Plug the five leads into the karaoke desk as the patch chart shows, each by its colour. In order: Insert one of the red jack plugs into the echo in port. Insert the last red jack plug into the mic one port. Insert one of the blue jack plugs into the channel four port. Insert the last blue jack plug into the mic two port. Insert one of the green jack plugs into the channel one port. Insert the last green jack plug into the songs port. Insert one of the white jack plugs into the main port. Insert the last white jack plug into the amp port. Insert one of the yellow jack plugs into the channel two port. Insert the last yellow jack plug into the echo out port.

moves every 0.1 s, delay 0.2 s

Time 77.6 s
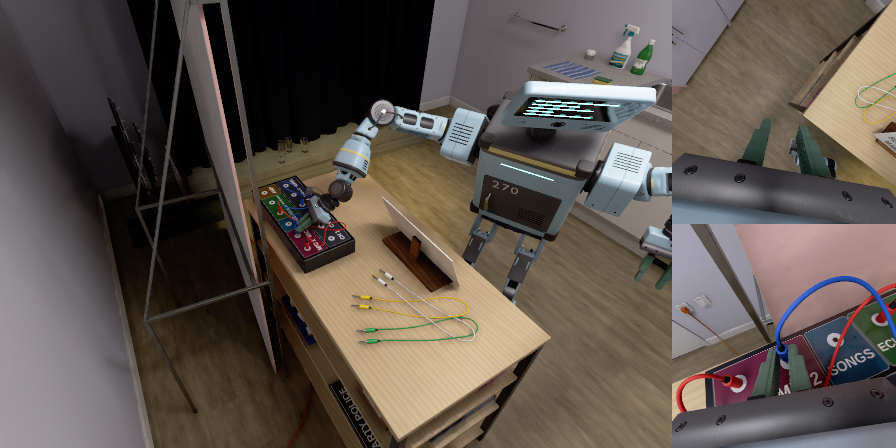C541 R464747521426564478471500596012e539660580 L689684405485597479419500558033e767639448

R500513499
R500515499
R500519499
R500520499
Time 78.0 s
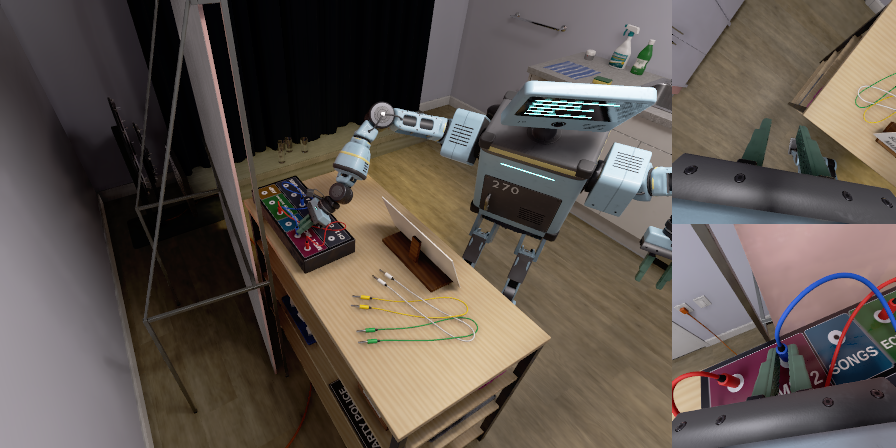C541 R464749521426563478471500596012e539663579 L690684405484597479419499558033e767639448

R501517499
R501513498
hold
hold
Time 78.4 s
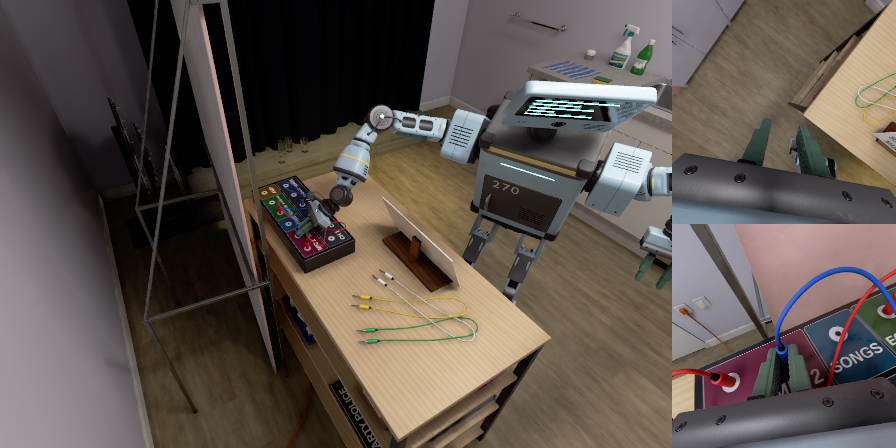C541 R464751521425562478471500596012e538665579 L690685405484597479419499558033e767639447

R501515498
R501516498
hold
R501515498
R501510498
R501504498
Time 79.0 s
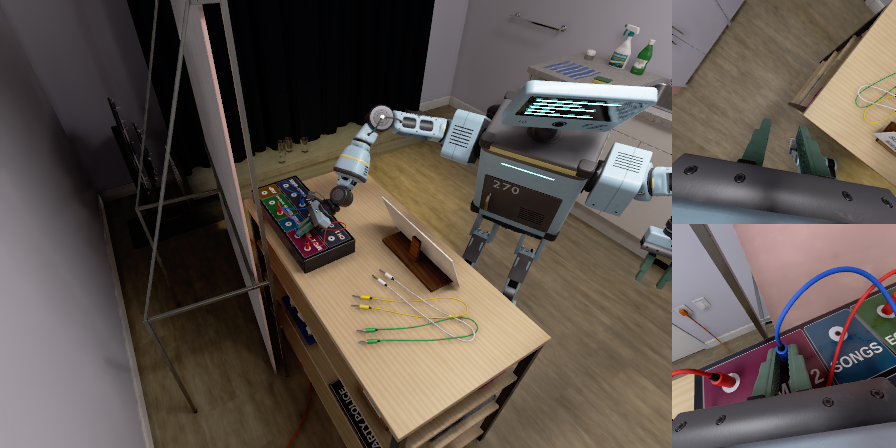C541 R464752521425562478472500596012e538665579 L690684405484597479419499558033e767639447

R501501498
R501500498
R501499498
hold
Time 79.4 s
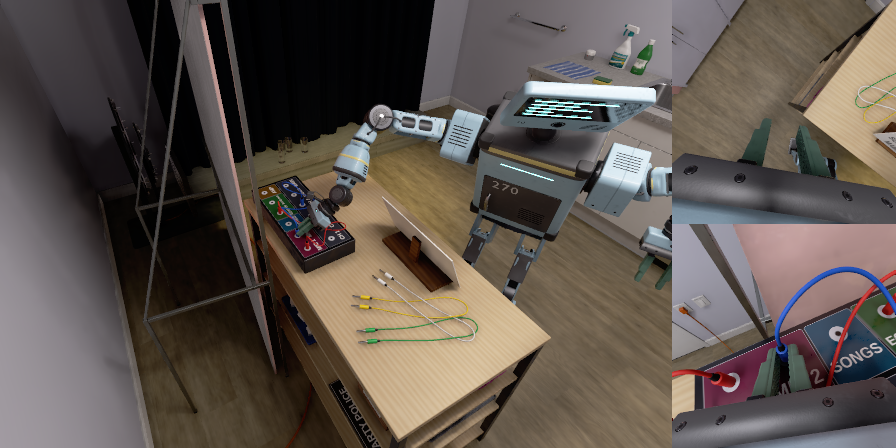C541 R464751521426563478471500596012e539664579 L689684405485597479418500558033e767639448

hold
R500500500500500500500
hold
hold
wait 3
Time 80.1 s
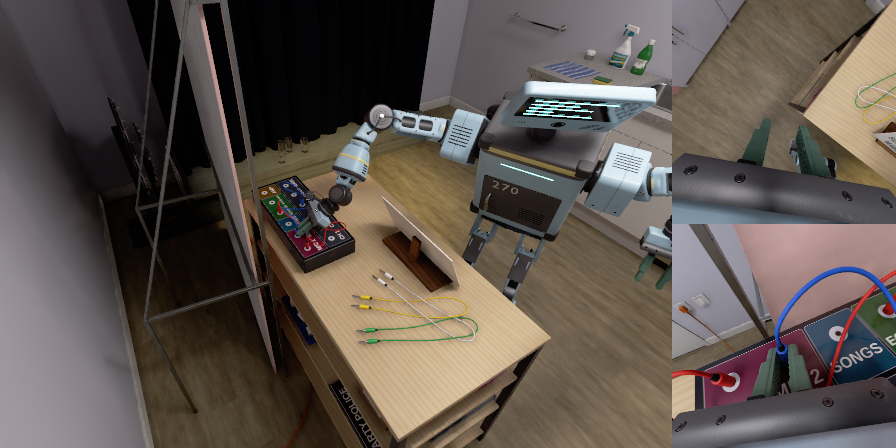C541 R464751521426564478471500596012e539664579 L689684405485597479418500558033e768639448

hold
hold
R500500500500500500520
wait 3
R501500501
